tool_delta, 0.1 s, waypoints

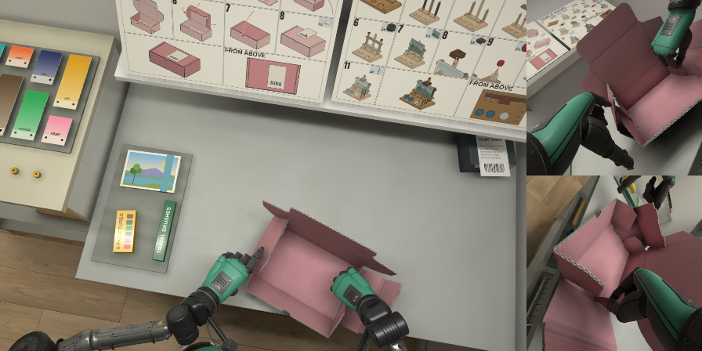R 215 1169 82, 30 91 28, -82 10 56, 0, tips 15 39 124, 17 50 125, 7 45 63, -10 43 56, -22 42 50. L -41 1124 115, 27 91 32, -58 42 -70, 72, tips 15 13 123, 15 -106 124, 7 -43 74, -10 -41 66, -21 -39 59. Base. Camera 2018, 0 95 30, 100 0 0

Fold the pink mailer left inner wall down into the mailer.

R506499516501503499500t506538478i508463475m500500500r500500500l500500500 L529500512499494489499t500500500i500501501m500500500r500500499l500500500 B500500500
